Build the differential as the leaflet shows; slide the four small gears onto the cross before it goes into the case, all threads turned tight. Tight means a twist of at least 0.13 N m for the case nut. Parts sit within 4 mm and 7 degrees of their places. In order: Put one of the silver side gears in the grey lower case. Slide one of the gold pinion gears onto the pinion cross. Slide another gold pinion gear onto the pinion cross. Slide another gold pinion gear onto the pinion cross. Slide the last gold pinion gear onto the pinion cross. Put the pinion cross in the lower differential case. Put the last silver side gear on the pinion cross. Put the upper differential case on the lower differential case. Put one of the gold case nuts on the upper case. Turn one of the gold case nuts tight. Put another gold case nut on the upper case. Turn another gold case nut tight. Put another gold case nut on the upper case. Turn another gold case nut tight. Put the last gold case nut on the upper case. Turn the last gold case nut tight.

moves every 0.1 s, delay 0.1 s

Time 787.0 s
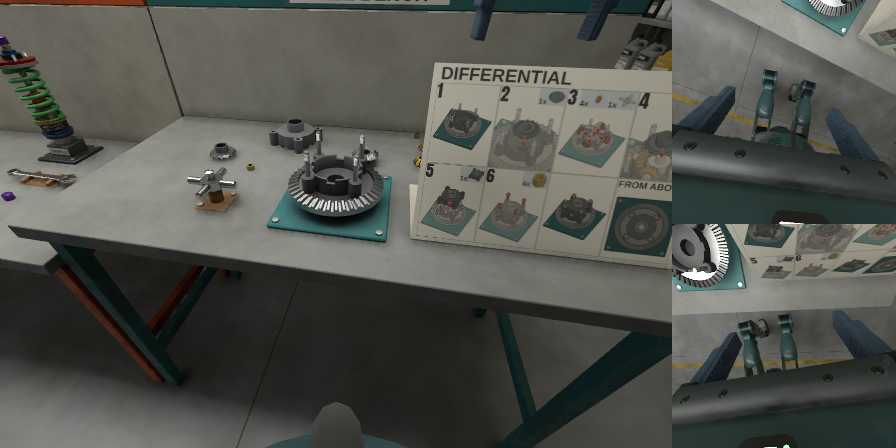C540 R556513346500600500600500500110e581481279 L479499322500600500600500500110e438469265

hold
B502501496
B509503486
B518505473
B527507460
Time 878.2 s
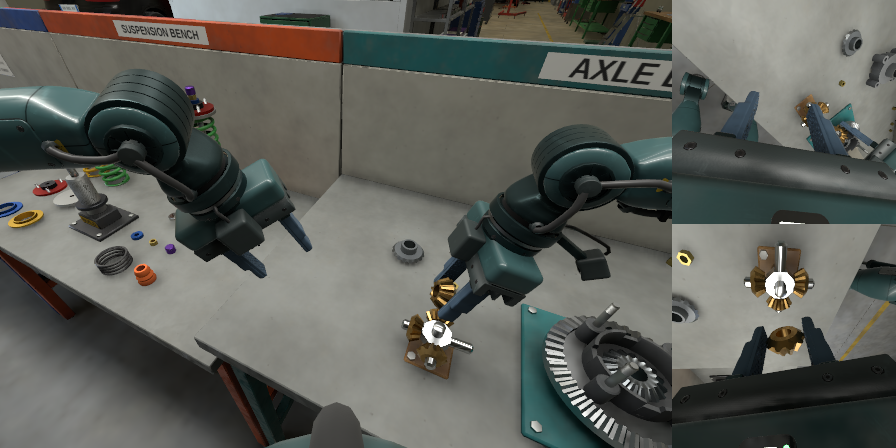C540 R544587308478597505477500403042e624524273 L479574317524596514590473533058e395521290

R540533482494516483500 L473514500490500519500
R524538489496509490500 L486508500495500510500
R510538495498504495500
R502531499
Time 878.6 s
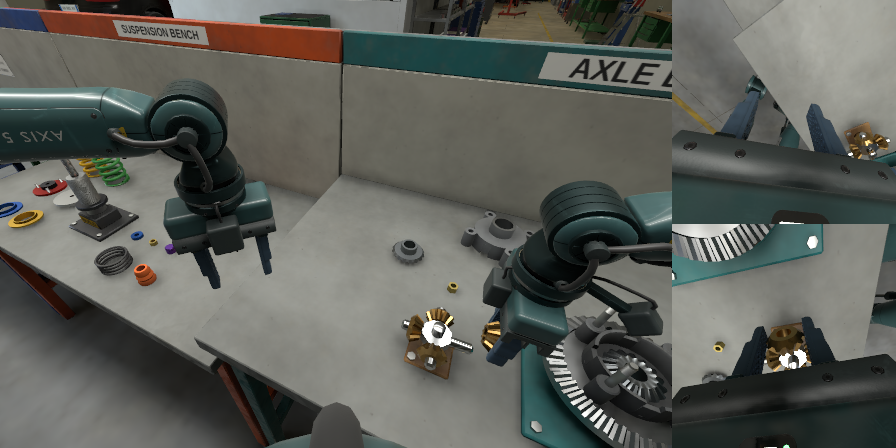C540 R558602302499600500459500409042e624528273 L469580317500600500594500535058e398521292

R500521500
R500510500
R500503500
hold
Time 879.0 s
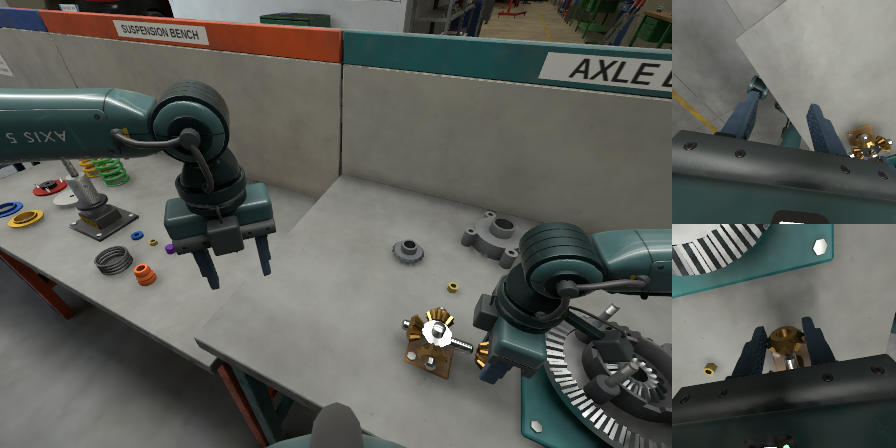C540 R558610302500600500458500409042e624531275 L469580317500600500593500536058e398521293

hold
R498498501
R496497501
R494498503e496495506
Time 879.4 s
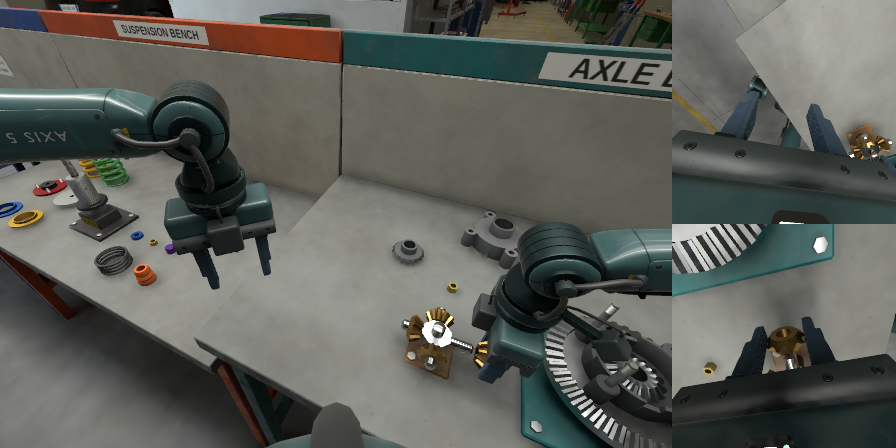C540 R557610302500600500458500409042e623530276 L469580317500600500593500536058e398521293

R492499504e493494509 Le500497499
R488499505
R486499506
R486499506 L500500500
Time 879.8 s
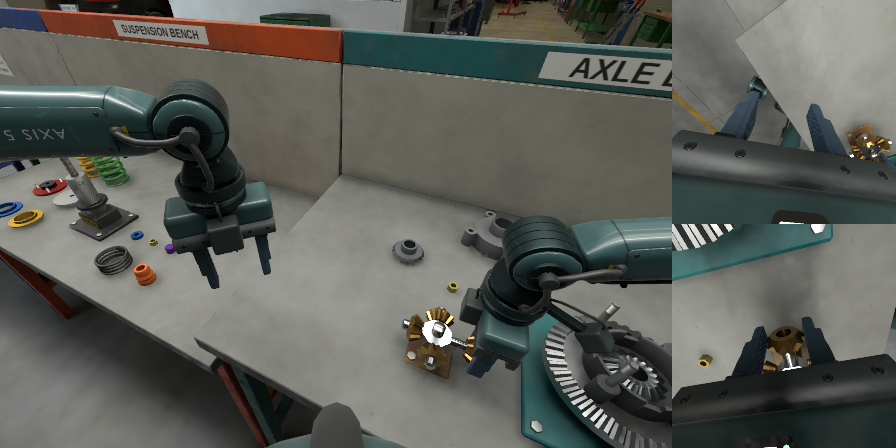C540 R552609304500600500458500409042e619528281 L469579317500600500593500536058e398520292

R488500505
R493500503
hold
hold
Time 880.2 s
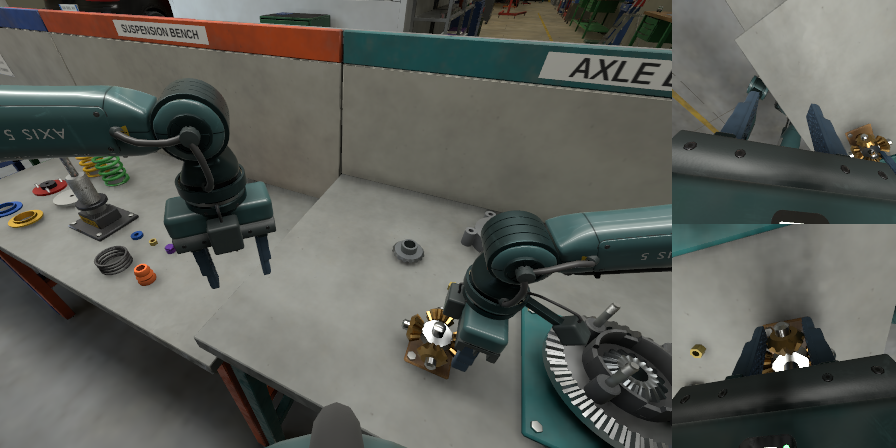C540 R549609305500600500458500409042e616528284 L469579317500600500593500536058e398520292

hold
hold
R500500500500500500510
hold
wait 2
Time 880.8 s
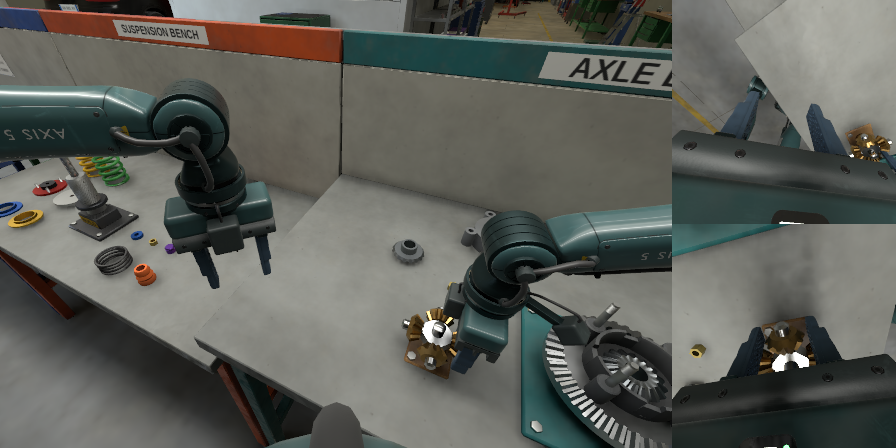C540 R549609305500600500458500409052e616528284 L469579317500600500593500536058e398520292

hold
hold
R501493500
R501484500
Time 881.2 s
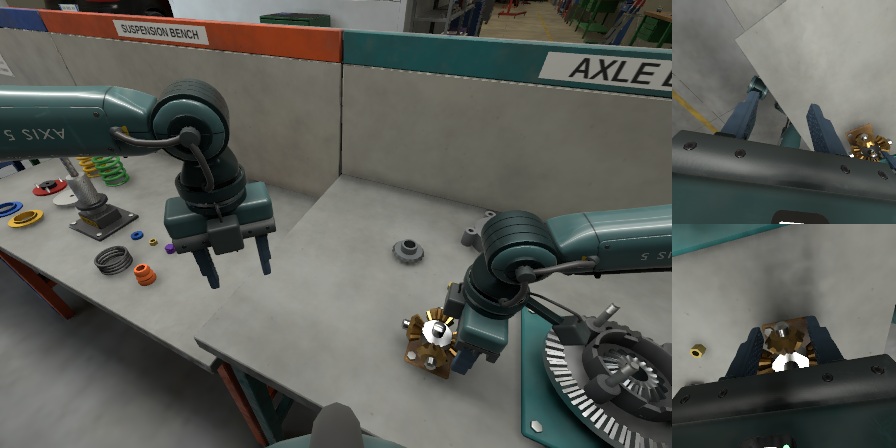C540 R549609305500600500458500409052e617528284 L469579317500600500593500536058e398520292

R500474500500499500500
R499468500500497500500
R496470501500491500500
R493477503500484500482e494488502
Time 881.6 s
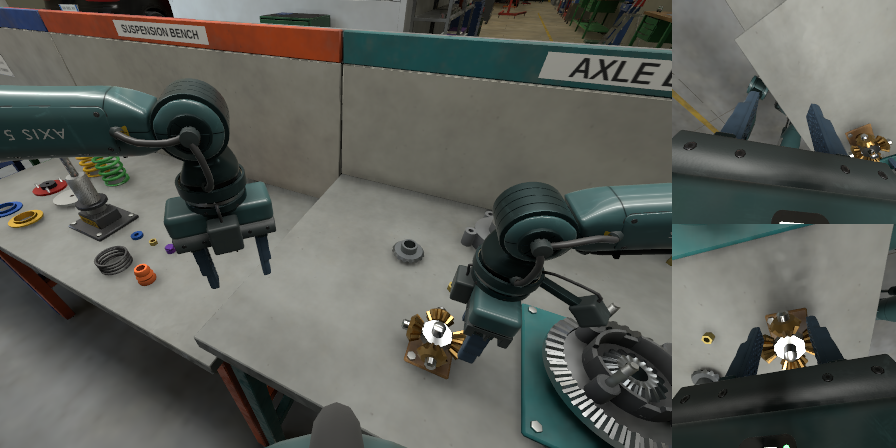C540 R549597306500600500462500407052e618523281 L469579317500600500593500536058e398520292

R490486506499475500500e491490507
R487493507499467500500e488494511
R485498507500463500500e488498513
R485501506500463500500e487501514
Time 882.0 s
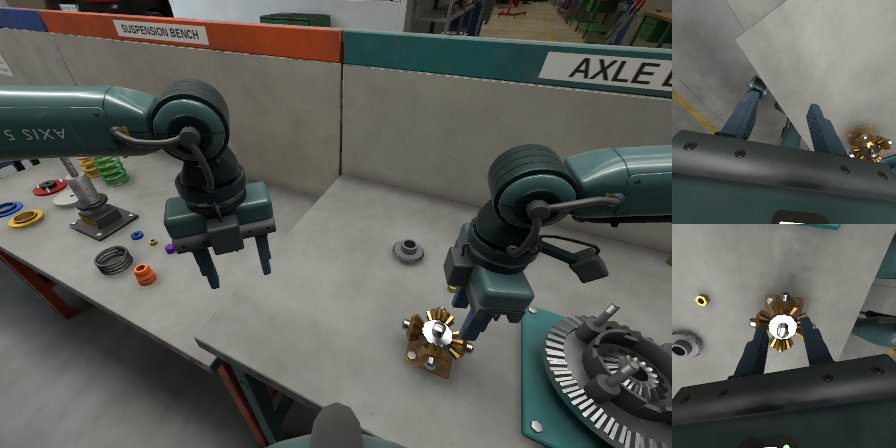C540 R544591308500600500503500400034e613520285 L469579317500600500593500536058e398519292

R490509504500474500500e490504511
R496516502500488500500
R499512501
hold
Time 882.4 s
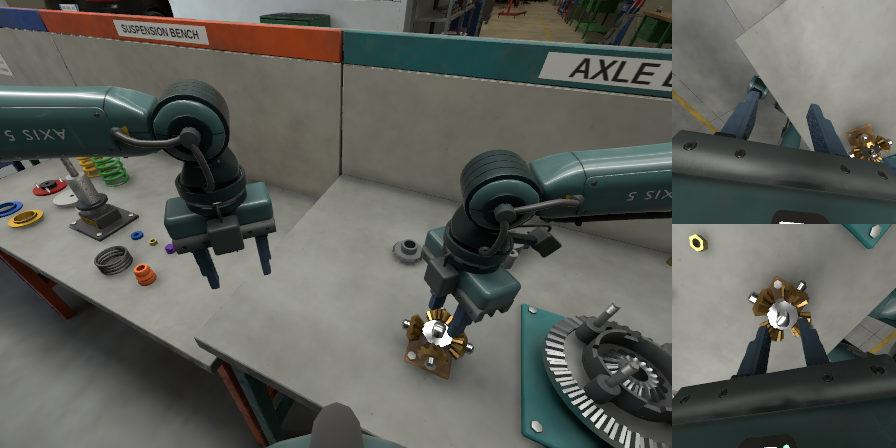C540 R540595309500600499534500406034e610522289 L469580317500600500593500536058e398520292

R500501500500500500500
hold
R500501500
R500507500
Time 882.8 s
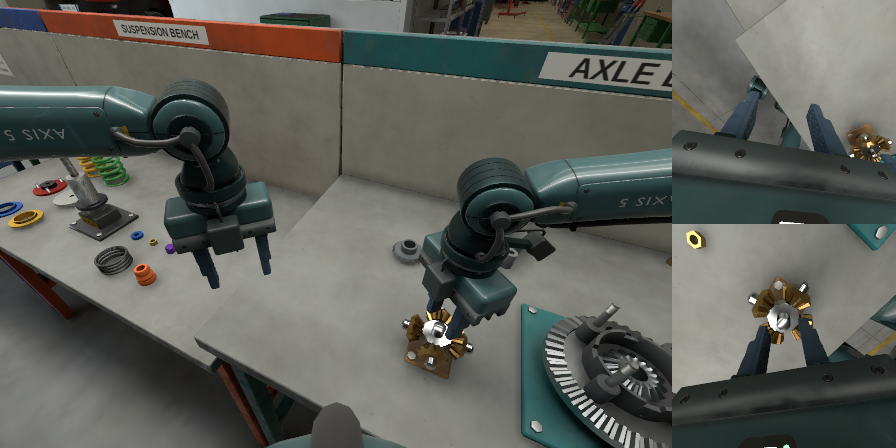C540 R540596310500600499535500406034e610522289 L469579317500600500593500536058e398520292

R500514500
R500515501
R500512500
hold
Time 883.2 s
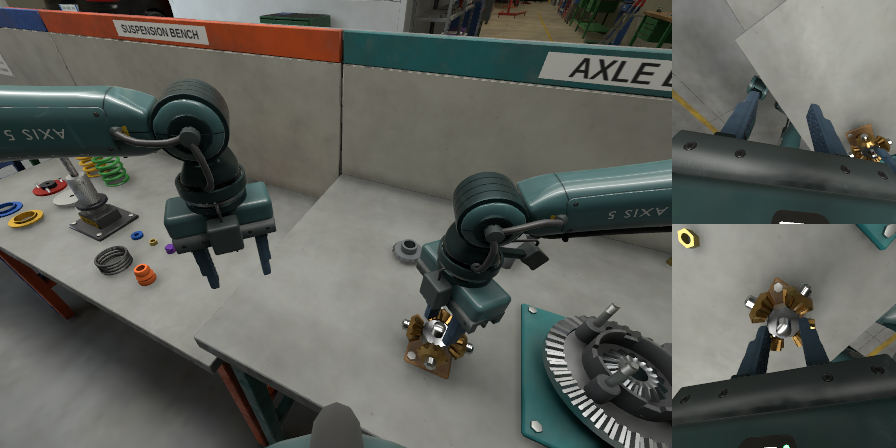C540 R540602310500600499535500406034e609525290 L469579317500600500593500536058e398520292

hold
R500500500
R500500500501500500466
hold
